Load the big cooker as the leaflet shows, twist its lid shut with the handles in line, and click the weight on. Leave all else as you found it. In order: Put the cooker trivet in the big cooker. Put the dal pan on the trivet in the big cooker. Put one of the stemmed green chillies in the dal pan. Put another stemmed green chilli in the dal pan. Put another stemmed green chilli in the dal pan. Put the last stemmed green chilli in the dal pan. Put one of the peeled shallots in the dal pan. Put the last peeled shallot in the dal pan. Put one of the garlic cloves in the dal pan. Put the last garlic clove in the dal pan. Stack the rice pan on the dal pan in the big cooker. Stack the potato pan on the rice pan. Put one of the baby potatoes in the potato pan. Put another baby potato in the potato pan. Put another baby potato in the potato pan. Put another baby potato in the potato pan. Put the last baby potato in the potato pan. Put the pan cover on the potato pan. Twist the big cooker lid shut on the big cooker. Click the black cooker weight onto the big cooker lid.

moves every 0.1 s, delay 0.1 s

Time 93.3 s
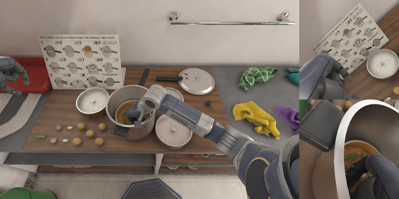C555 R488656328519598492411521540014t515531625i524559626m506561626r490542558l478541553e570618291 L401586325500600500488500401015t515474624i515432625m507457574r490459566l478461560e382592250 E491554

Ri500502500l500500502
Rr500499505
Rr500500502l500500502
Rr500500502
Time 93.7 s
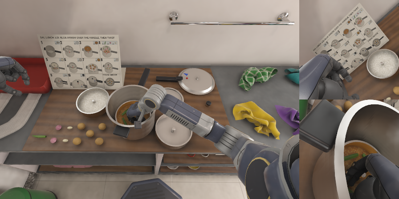C555 R488656328519598492411521540016t515531625i524562625m506562626r490541564l478540556e570618291 L401586325500600500488500401015t515474624i515432625m507457574r490459566l478461560e382592250 E491554

Ri500501500l501500502
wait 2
Rl500500501 Lt500504501i500495501m499500504
Lt499515502i500484502m499496521
Lt500528501i503472501m498473543
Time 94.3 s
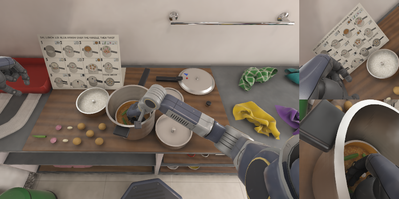C555 R488656328519598492411521540016t515531625i524563625m506562626r490541566l479540558e570618291 L401586325500600500488500401016t515475625i515431625m507457575r490459566l478461560e382592250 E491554

Rl500499501 Lt500533498i506469498m498451546
Ri500499500 Lt501525497i506477497m500447529
Lt500513497i506488497m502460509
Lm502479500
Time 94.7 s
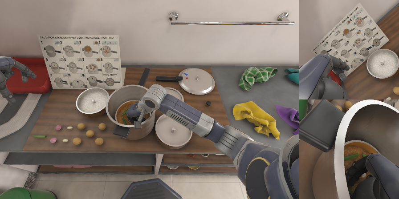C555 R488656328519598492411521540016t515531625i524563625m506562626r490541566l478539559e570618291 L401586325500600500488500401086t515508624i520398625m504414625r490459566l478461560e382592250 E491554

Rl501500500 Li502499500
hold
R501498499 L500501499t500496501i500508501m500505500
R501489499 L495512497t500489501i500512501m500512500
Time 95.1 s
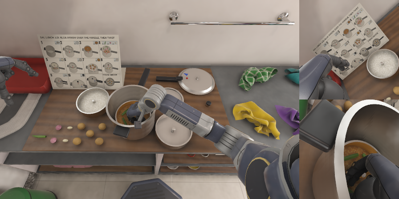C555 R488656328519598492411521540016t515531625i524562625m506562626r490541566l479539560e570618291 L401586325500600500488500401096t515512623i524394624m506394625r490459566l478461560e382593250 E491554

R501477499 L489525495t500488501i500513501m500512500
R501465500 L484535494t500487500i500512500m500512500
R502457500 L480542493501499500500t500489500i500512500m500512500
R506452501500502501500e501483521 L478546493t500488500i500511500m500512500
